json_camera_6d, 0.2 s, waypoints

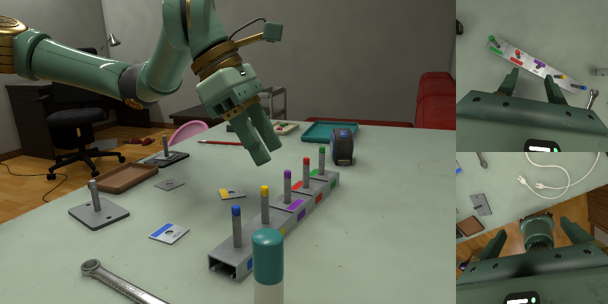R -376 -52 332, 5 95 31, -62 28 -74, 110. L 55 -5 479, 51 86 8, -37 30 -88, 54. Camera 241, -6 -95 -31
{"right": {"position": [-0.376, -0.052, 0.332], "rotation": [0.786, 0.150, -0.600, -0.616, 0.275, -0.738], "gripper": 0.110}, "left": {"position": [0.055, -0.005, 0.479], "rotation": [0.781, -0.414, -0.467, -0.367, 0.301, -0.880], "gripper": 0.054}}

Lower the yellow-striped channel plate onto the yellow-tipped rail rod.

{"right": {"position": [-0.376, -0.052, 0.332], "rotation": [0.786, 0.149, -0.600, -0.616, 0.275, -0.738], "gripper": 0.110}, "left": {"position": [0.032, -0.012, 0.505], "rotation": [0.834, -0.481, -0.270, -0.122, 0.316, -0.941], "gripper": 0.054}}
